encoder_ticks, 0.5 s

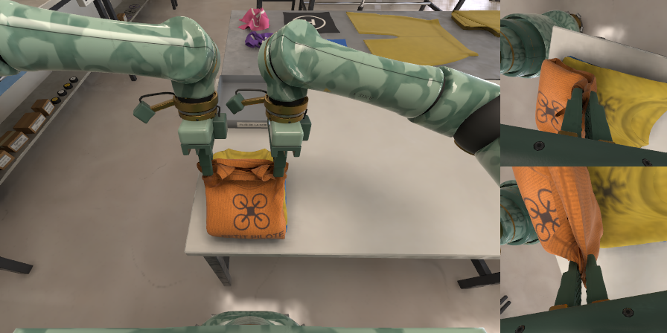R joints 88 22 -79 101 139 -127 35, 416 -58 154, -22 0 -97, 97 0 -22, 8. L joints 112 26 -107 104 141 -96 12, 417 85 157, -23 0 -97, 97 1 -23, 6. Torso joints 289. Base. Head 0 54. Camera 159 0 515, 59 0 -81, 0 -100 0
3053,2295,1154,3202,3633,603,2449,8,3319,2339,834,3229,3650,956,2189,6,289,0,0,2048,2047,2663

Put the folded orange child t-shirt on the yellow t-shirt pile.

3020,2263,1156,3067,3635,580,2361,5,3262,2297,830,3092,3681,919,2113,5,289,0,0,2048,2047,2662
